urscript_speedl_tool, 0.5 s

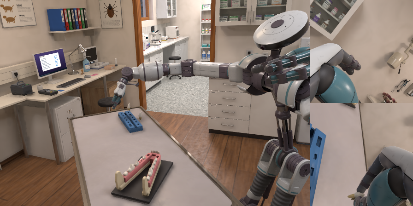R -311 609 1690, -47 88 -7, -8 -12 -99, 0, tips 22 43 153, 25 70 154, 9 56 79. L 250 142 595, -97 22 11, 15 17 97, 119, tips 21 14 152, 30 -130 154, 6 -130 154. Base. Camera 740, -2 33 94, 100 5 0

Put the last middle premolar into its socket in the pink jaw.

speedl(in_tool([0.112, 0.254, -0.020, -0.17, 0.04, -0.38]), a=5) # right
rq_move(254) # right
set_thumb([0.000, 0.000, 0.000]) # right
set_index([0.000, 0.000, 0.000]) # right
set_middle([0.000, 0.000, 0.000]) # right
speedl(in_tool([0.000, 0.000, 0.000, 0.00, 0.00, 0.00]), a=5) # left
rq_move(0) # left
set_thumb([0.000, 0.000, 0.000]) # left
set_index([0.000, 0.000, 0.000]) # left
set_middle([0.000, 0.000, 0.000]) # left
set_base([0.000, 0.000, 0.000])
